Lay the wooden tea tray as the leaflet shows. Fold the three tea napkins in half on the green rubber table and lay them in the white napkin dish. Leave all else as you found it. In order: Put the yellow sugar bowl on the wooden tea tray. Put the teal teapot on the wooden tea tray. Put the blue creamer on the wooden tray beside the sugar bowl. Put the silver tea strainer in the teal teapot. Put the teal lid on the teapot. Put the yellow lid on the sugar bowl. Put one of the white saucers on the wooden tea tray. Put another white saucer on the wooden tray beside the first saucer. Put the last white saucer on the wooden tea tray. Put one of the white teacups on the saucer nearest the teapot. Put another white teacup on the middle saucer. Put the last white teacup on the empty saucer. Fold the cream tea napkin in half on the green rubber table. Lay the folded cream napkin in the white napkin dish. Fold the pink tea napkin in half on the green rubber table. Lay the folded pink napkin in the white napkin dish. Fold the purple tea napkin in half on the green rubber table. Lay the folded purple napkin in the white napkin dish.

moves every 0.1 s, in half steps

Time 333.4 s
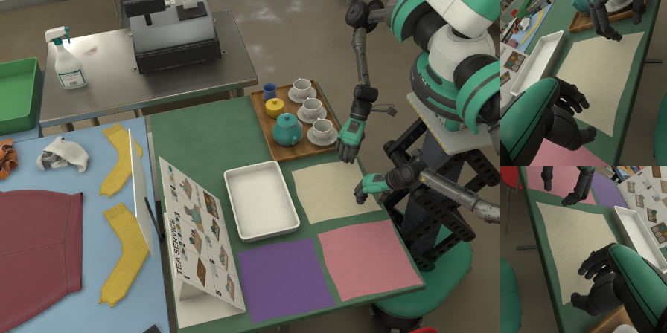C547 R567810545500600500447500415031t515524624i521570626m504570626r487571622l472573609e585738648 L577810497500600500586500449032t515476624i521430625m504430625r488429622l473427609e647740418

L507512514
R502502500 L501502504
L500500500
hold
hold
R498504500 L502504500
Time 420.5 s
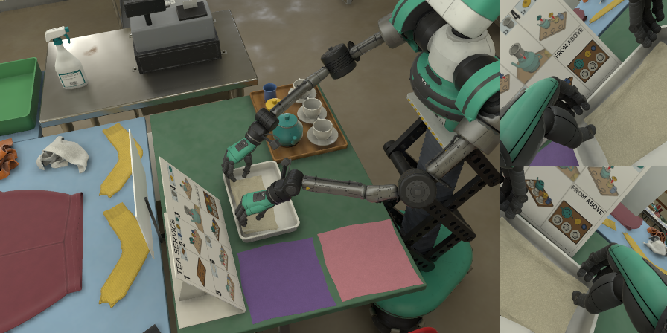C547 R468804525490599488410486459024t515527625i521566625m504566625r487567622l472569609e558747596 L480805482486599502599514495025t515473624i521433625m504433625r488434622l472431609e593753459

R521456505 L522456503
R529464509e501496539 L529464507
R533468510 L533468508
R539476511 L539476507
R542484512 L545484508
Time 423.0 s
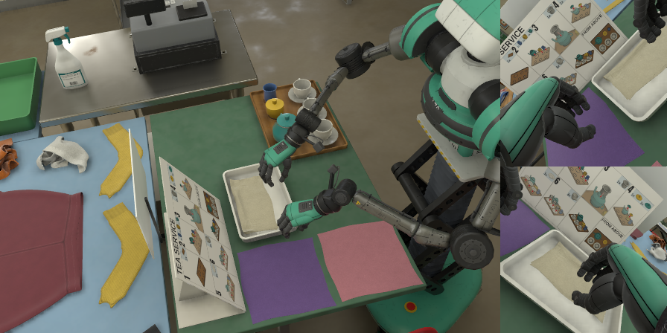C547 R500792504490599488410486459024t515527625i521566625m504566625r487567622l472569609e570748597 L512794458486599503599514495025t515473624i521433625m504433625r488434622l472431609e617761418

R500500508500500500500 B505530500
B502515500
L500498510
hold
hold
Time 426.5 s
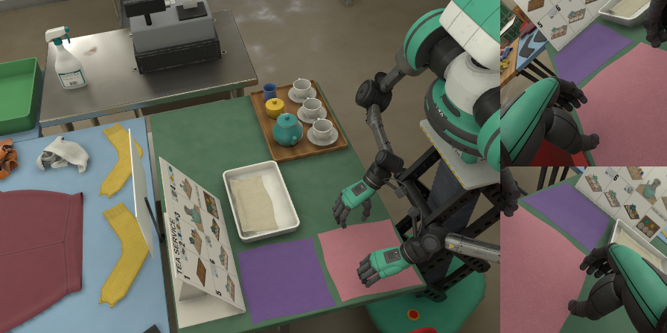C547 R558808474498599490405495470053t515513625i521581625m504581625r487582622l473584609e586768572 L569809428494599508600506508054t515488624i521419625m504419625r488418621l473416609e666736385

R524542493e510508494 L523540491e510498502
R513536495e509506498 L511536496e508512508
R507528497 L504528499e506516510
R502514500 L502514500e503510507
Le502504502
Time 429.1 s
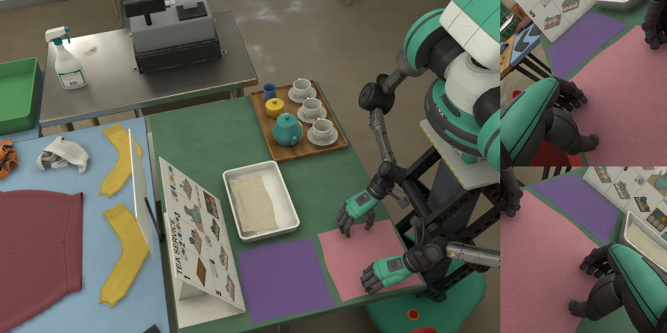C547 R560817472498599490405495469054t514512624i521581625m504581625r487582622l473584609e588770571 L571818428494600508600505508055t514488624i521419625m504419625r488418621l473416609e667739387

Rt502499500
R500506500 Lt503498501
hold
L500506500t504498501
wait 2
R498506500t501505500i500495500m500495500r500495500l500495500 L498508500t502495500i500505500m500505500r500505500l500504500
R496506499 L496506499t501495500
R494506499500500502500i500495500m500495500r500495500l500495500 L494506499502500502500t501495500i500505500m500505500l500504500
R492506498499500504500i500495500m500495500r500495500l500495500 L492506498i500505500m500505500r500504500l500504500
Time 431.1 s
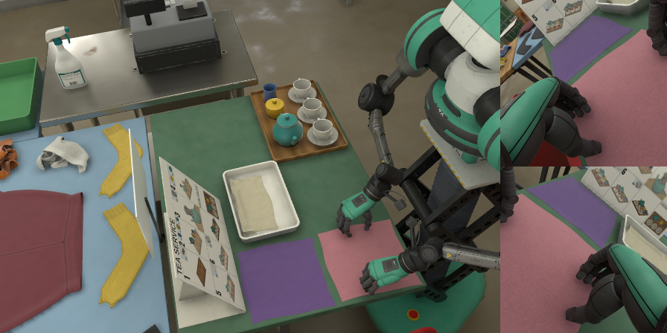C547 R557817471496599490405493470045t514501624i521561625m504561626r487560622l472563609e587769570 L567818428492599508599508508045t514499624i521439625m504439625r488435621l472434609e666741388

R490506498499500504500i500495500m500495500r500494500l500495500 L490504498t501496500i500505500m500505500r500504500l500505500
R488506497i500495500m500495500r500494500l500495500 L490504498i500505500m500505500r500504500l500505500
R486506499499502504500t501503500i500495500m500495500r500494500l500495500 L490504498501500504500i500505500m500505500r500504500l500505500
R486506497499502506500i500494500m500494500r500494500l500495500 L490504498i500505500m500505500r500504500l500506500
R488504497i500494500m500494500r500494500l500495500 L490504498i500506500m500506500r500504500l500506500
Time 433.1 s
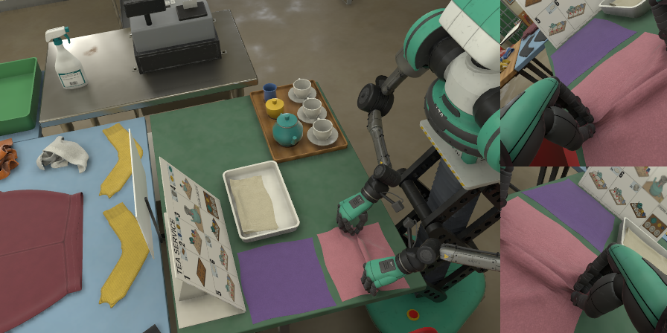C547 R554817470494599489405490470001t516525623i520539621m504542623r487547621l472549609e587769569 L565818427489599508599510508000t516472623i520458622m505458623r488453622l472451609e666744390

Rt500508498
Ri500498499
hold
Ri500498499l500501500 Ll500499500
Rt500504499i501506502m500508501r500507501l499506501 Lt500495499i500496502m499493502r499493501l499494501
Rt499498501i501518504m499521503r499514501l498515501 Lt500503501i501483504m499478504r499484501l498483501
Rt499493501i501529504m500530502r499523502l499525500 Lt499509501i500473503m499474503r499472502l499477501
Rt499491502i500527502r500522500l500519500 Li500472501m500475502r500481500l501478499
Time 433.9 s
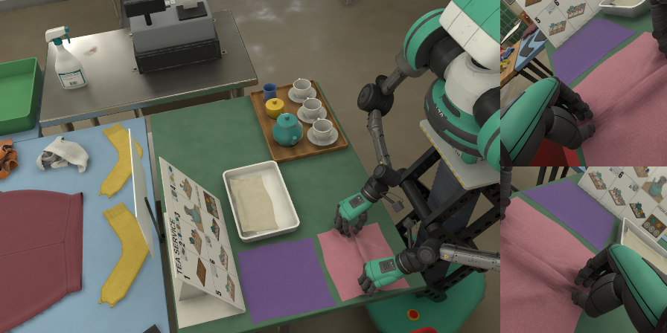C547 R554817470493599489405490470010t516527623i521550624m504555625r487556622l471558610e587769569 L565818427489599508599510508009t516471623i521449625m504445626r487443622l470441611e666744390

Rt499491501i500519500m500514500r501514499l501511499 Lt500509501m500487499r501490499
Rt498490502r501507499l502506499 Lt500508501m500493499r501496498l502494499
Rt498490501m500502500
Rt498490501 Lt500508501
Rt498490501
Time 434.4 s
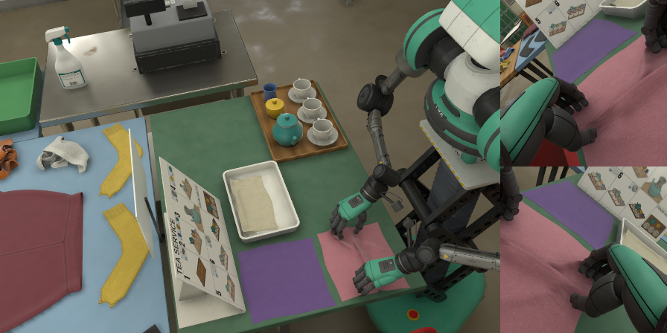C547 R553817470493599488405490470037t516522624i521574625m504574625r487575622l473576609e587769569 L564818427489599508599511508038t515479624i521425625m504426625r488426621l472423610e666744390

Rt498490501 Lt500507501
R504506501t498489501 L502504500
Rt497490501 Lt500507501
R502506500t497489500 L500506500
R498506500 L498506500t500507500
R496506499 L496506499
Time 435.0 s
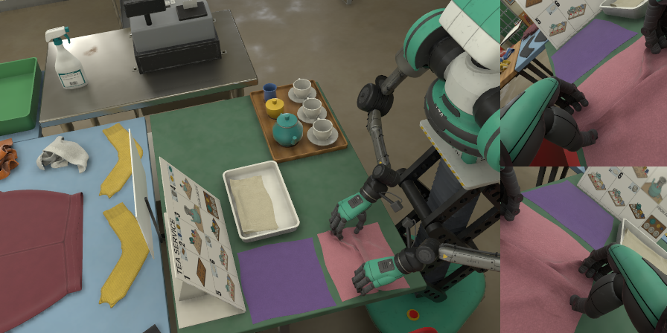C547 R553817470493599488405490470040t515519624i521574625m504574625r487575622l473576609e586769569 L564818427489599508599511508041t515481625i521425625m504425625r488425621l472423610e665744390

R496504499 L494504499
R496504499t499495501r500498500l500499500 L494504499
R496506499t500505500i500498500m500498500r500494500l500495500 L494504499t499502501
R494506499t501512499i500495499m500497499 L494504499
R492504498t501519497i500492499m500496499 L494504499t499498501
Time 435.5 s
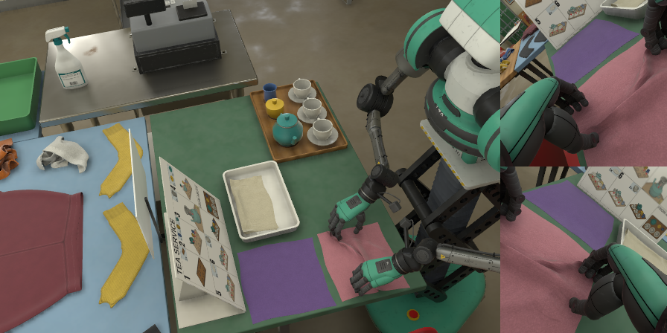C547 R552817470493599489405490470041t515516624i521572625m504573625r487570622l473573609e586769568 L562818427489599508599510508046t515486625i521425625m504425625r488425621l472423610e664745390

R490504498t501517497m500497499l500498500 L492506498t499497500
R491502496t500508499m500497500r500497500l500497500 L490504498t500495500
R493500496t500500501m500497500r500496500l500495500 L492504498t500493499
R493502496t500496502i500500501r500496500 L490504498t500490499
R493504496r500497500l500496500 L490504498t500489499
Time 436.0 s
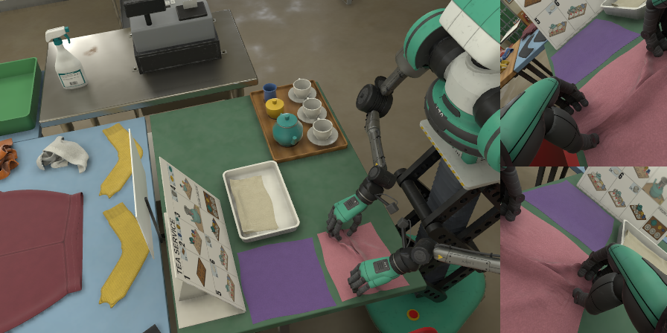C547 R550817469493599489405490470021t516531623i521566624m504568624r487566622l473568609e585769568 L561818427490599508599510508047t515487625i521425625m504425625r488425621l472423610e663745390

R492506498m500499501r500497500l500497500 L492502500t500491499
Rt500498501 Lt500493499
Rr500498500l500498500 L496502499t500497500
Rm500499500 Lt500499500
Rm500499500r500499500 Lt501500500
Rr500499500l500499500 Lt500501500
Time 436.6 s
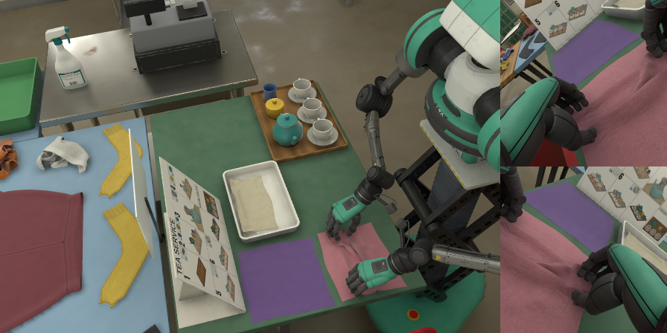C547 R549817469493599488405490470023t515528624i521566625m504566625r487561622l472563609e585769567 L559818427489599508599511508038t515478624i521425625m504425625r488425621l472423610e662746390

Rm500499500
Rr500499500 Lt500501500
R498502502 L500498500t500502500
R500498502 L500492498
R500494502t499499500 L500490498
R500492502i500499500m500499500r500499500l500499500 L502490500
R500492500
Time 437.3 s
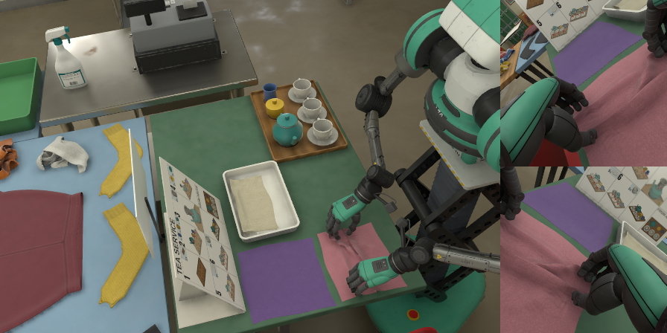C547 R548816469493599489405490470024t515527624i521566625m504565625r487560622l472563609e585769568 L560816427489599508599510508040t515480624i521425625m504425625r488425621l472423610e663745389

L500496500
hold
R500500500
Rt500495500i500506500m500507500r500512500l500512500
Rt500499500i500503500m500504500r500508500l500508500 Lt500502500i500499500m500499500r500499500l500499500
R500498500t500494500i500507500m500507500r500512500l501510500 Lt500507500i500494500m500493500r500493500l500493500
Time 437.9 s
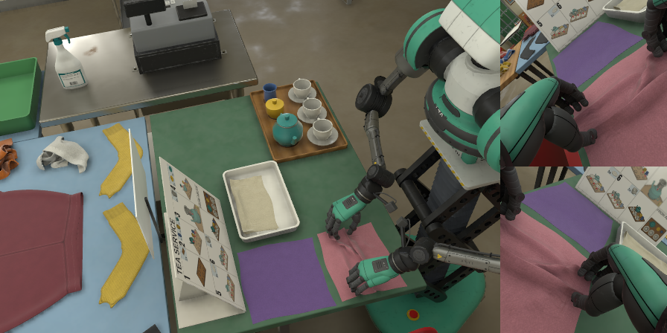C547 R549816469493599489405490470028t515525624i521568625m504568625r487565622l472567610e585769568 L559816426489599508599510508040t515480624i521425625m504425625r488425621l472423610e663745389

R500496500t500491500i500510500m500510500r500511500l500511500 L500498500t500512500i500489500m500488500r500488500l501490500
R500494500t500485500i500515500m500515500r500515500l501513500 L500494500
R500492500t500486500i500514500m500514500r500513500l500515500 L500492500
R498492500r500509500 L500494500l499497500
R496492499500500498500 L498494500
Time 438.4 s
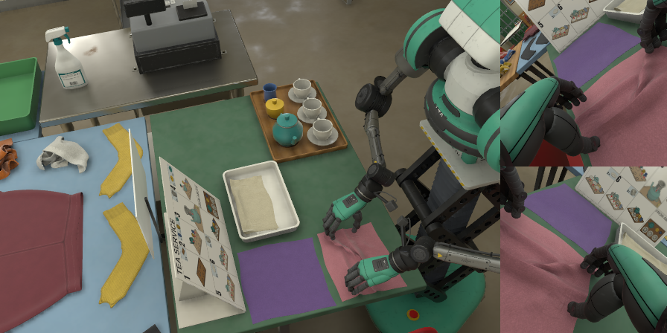C547 R548814469493599489405490470062t515509624i521585625m504585625r487585622l473589609e585768568 L559815426489599508599510508063t515492624i521414625m504414625r488413621l473413610e663744389

R492494498503500497500m500501500 L496494499500500498500
R492496498503500495500l500501500 L496496499499500496500
R491496496 L496498499499500494500
R491496496501502494500 L492496498500500492500
R490496498503502495500 L492498498500500492500
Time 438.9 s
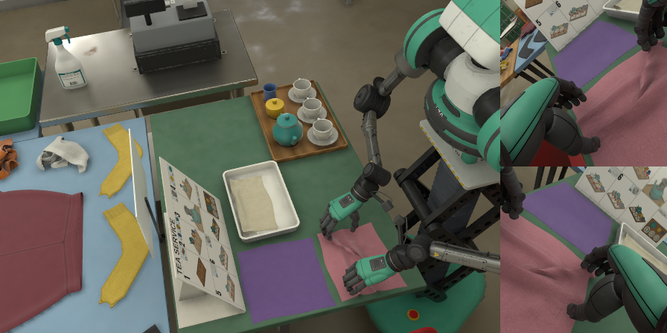C547 R546813468497600491405494471064t515507624i521586625m504586625r487586622l473589609e583768565 L558814426493599507599506508063t515492624i521414625m504414625r488413621l472411609e660744388

R490496498503500495500 L492498498500500492500
R492496498503500497500 L495498497499500494500
R494498499 L496498499499500496500
R496498499500500498500 L498500500
hold
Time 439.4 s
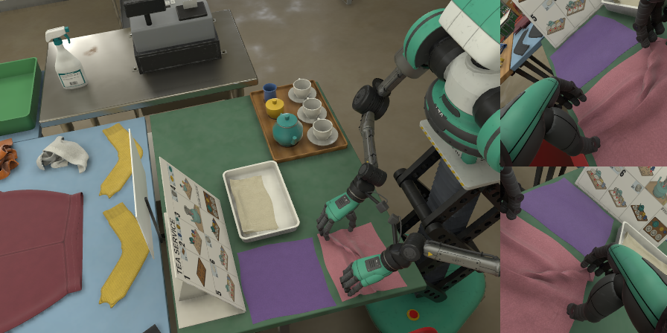C547 R545812468500600493404498471064t515507624i521586625m504586625r487586622l473589609e582767564 L557813426498600507600501508063t515492624i521414625m504414625r488413621l472411609e657745388

hold
R502502500 L500502500
R502506500 L500504500
R500510502 L500508500
R500512502 L500512500
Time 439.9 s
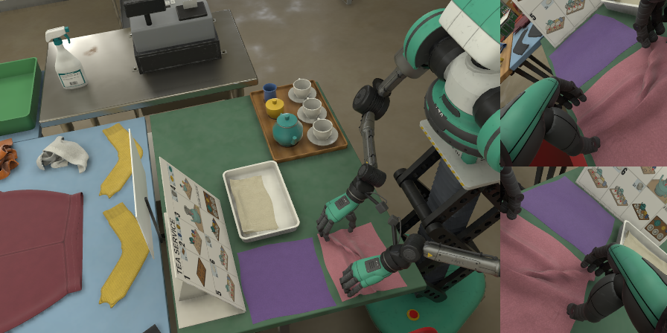C547 R545814468501600493404498471064t515507624i521586625m504586625r487586622l473589609e582767564 L557815426498600507600501508063t515492624i521414625m504414625r488413621l472411609e657745388

R500514502 L500512498
R500512500 L502512500
R500510500 L502510500
R500508500 L500508500
L500504500
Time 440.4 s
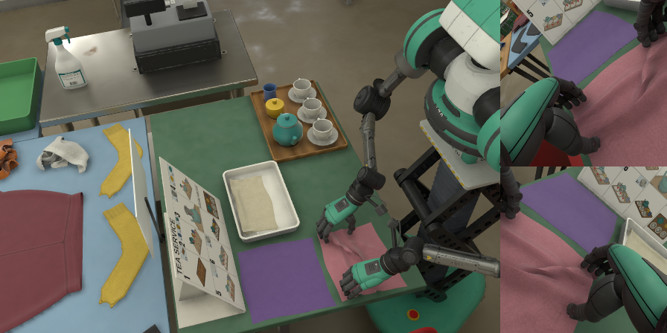C547 R544817468501600493404498471064t515507624i521586625m504586625r487586622l473589609e583768564 L557818425498600507600501508063t515492624i521414625m504414625r488413621l472411609e657747389

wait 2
L500500500
R502504500 L500504500
R500506500 L500506500
R500506500 L500506500
R502508500 L500506502
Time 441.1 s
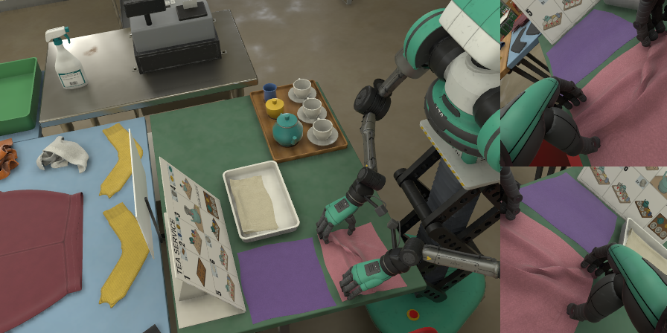C547 R544817468500600492404498471064t515507624i521586625m504586625r487586622l473589609e583768564 L557819425498600507600501508064t515493624i521414625m504414625r488413621l472411609e657747390

hold
L500506500
L500506500t501500501
Rm500500501 Lm501500500
R500508500
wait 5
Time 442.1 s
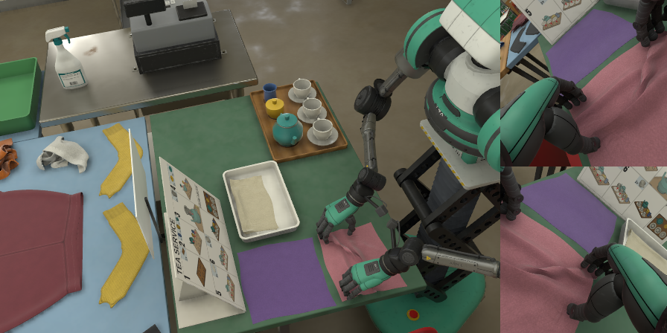C547 R544817468499600492404497471064t515507624i521586625m504586625r487586622l473589609e583768564 L557819426499600507600501508064t514493625i521414625m504414625r488413621l472411609e657747390

Rm500501502 L500506500500500498500
hold
L500506500500500498500m499500500
L502506500501500496500t501501500i500501500r500501500l501501500
Rm501502501 Lt501496500i500503500m500501500r500506500l501506500
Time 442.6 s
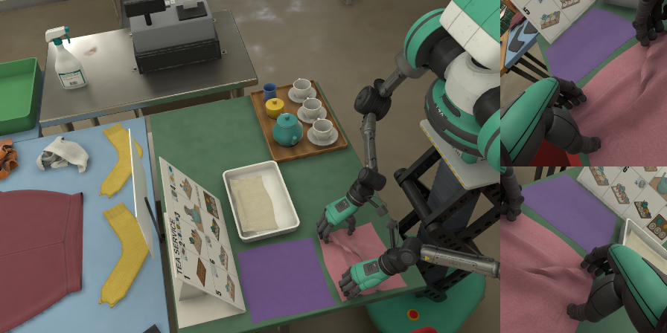C547 R544817468499600492404497471064t515507624i521586625m504586625r487586622l473589609e583768564 L557819426500600507600499508064t515493625i521414625m504414625r488413621l472411609e656748390

Lt500491500i500505500m500503501
Lt500489500i500506500l500505500
R502508500 Lt500493500i500504500m500504501r500503500l499503500
Lt500496499i500503500m500505500r500504500l500504500
R502508500t500506500i500494500m500495500r500495500l500496500 Lt500492499i500506500m500508500r500505500l500505500
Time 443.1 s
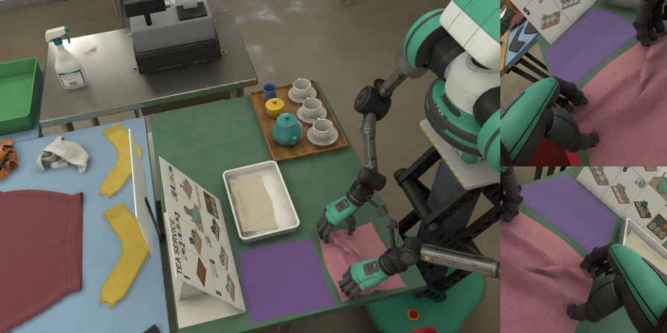C547 R544817468499600492404497471064t515507624i521586625m504586625r487586622l473589609e583768564 L557818426500600507600499508052t515485625i521421625m504415625r488421621l473420609e656748390

R504508501 L506508499t501482497i500511499m500512499r500505500l500504500
R508508502t500506500l500496500 L510508500t502474494i500515497m500514498r500504500l500504500
R510508502t500505500i500495500m500495500r500495500l500496500 L512508501t502476493i500514497m500515498r500505500l500505500
R509508504t500504500i500495500m500499500r500495500l500495500 L510506500t501483494i500512497m500514498r500507500l500507500
R511508505t500504500i500495500r500495500 L510504500t500491497i500508499m500513499r500508500l500508500
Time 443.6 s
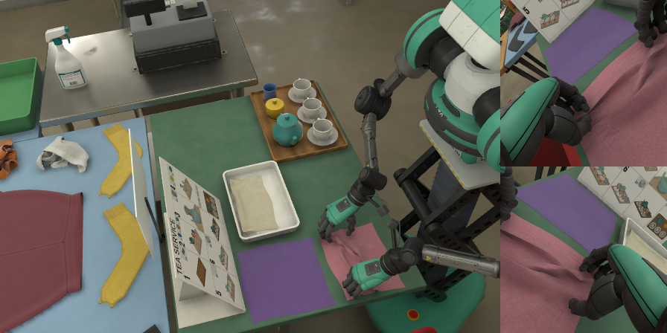C547 R545817468499600492404497471052t515515624i521578625m504585625r487579622l473582609e584768564 L558819426500600507600499508010t517457618i521439622m504427624r488428621l473427609e657747390

R511508505t500503500i500495500r500494500l500496500 L510504500t500494499i500506499m500511499r500508500l500507500
R509508504t500503500i500495500m500500501r500494500l500496500 L511504498t500495499i500507499m500508499r500506500l500506500
R510508502501500494500t500503500i500495500r500494500l500496500 L511506498t501493498i500508498m500507499r500506500l500505500
R512508503t500503500i500496500m500500501r500494500l500496500 L508506500t501492498i499510498m500506500r500505500l500505500
R511510505t500503500i500496500m500499500r500494500l500496500 L508506500t501491497m500505500r500506500l500504500
